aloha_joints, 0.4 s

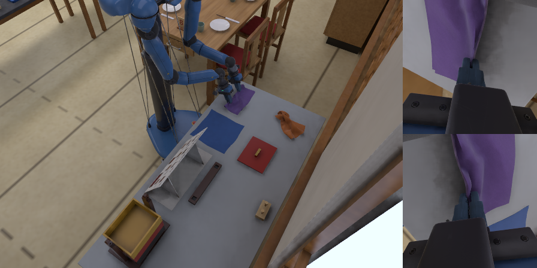R joints -51 8 77 -20 -70 -36, 429 96 31, 42 0 -91, 91 1 42, 7. L joints 3 -16 102 1 -62 -93, 428 230 30, 42 0 -91, -91 -1 -42, 2. Torso joints 784. Base. Camera 1022 -1120 1531, -33 48 -82, 83 56 0
[0.053, -0.271, 1.782, 0.020, -1.074, -1.615, 0.02, -0.885, 0.142, 1.352, -0.352, -1.227, -0.621, 0.07, 0.784, 0.000, 0.000, 0.000]

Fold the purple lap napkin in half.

[0.061, -0.353, 1.808, 0.030, -0.963, -1.629, 0.01, -0.952, 0.088, 1.383, -0.422, -1.200, -0.528, 0.08, 0.784, 0.000, 0.000, 0.000]
